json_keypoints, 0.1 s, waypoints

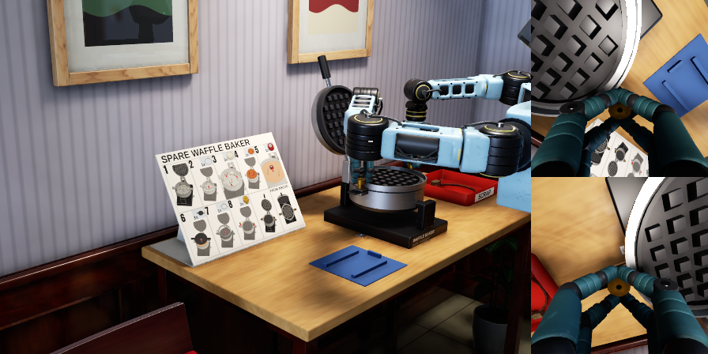R 498 -130 175, 0 1 -100, 35 94 1, 0, tips 19 -8 129, 19 4 129, -19 6 131, -19 -5 130. L 500 125 175, 0 0 -100, -70 72 0, 0, tips 19 2 129, 19 -5 130, -19 -5 130, -19 6 130. Base. Camera -495 1502 664, 68 -68 -28, -71 -71 1
{"right": {"points": [498.1, -130.8, 294.7, 494.7, -139.5, 174.7, 501.8, -120.8, 174.8], "thumb": [18.8, -7.8, 129.3], "index": [18.6, 3.6, 129.4], "middle": [-18.6, 5.8, 131.4], "ring": [-18.6, -5.2, 130.5]}, "left": {"points": [500.6, 125.1, 295.2, 493.4, 132.1, 175.2, 507.3, 117.8, 175.2], "thumb": [19.2, 2.2, 128.6], "index": [18.6, -4.5, 129.5], "middle": [-18.6, -4.8, 129.8], "ring": [-18.6, 6.2, 130.3]}, "base": [0.0, 0.0, 0.000]}

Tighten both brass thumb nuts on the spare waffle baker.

{"right": {"points": [497.8, -132.4, 295.3, 493.5, -143.8, 175.3, 502.2, -119.8, 175.4], "thumb": [18.8, -16.9, 131.3], "index": [18.6, 14.6, 131.4], "middle": [-18.6, 14.8, 131.4], "ring": [-18.6, -14.2, 131.5]}, "left": {"points": [501.0, 125.4, 295.8, 493.9, 132.5, 175.8, 508.0, 118.2, 175.8], "thumb": [18.2, 9.2, 129.6], "index": [18.6, -7.6, 128.5], "middle": [-18.6, -7.8, 128.8], "ring": [-18.6, 7.2, 128.3]}, "base": [0.2, -0.3, -0.001]}
